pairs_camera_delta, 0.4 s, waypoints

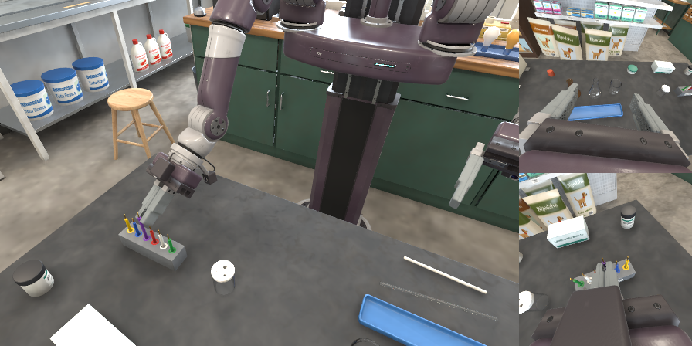R -221 86 597, -52 85 -11, -78 -42 47, 5. L 314 54 394, -54 81 -20, -77 -39 51, 94. Camera 542, 1 -76 -65

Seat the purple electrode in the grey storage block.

R: position x=+0 y=+2 z=+2 grip=-4 | L: position x=+0 y=+0 z=+0
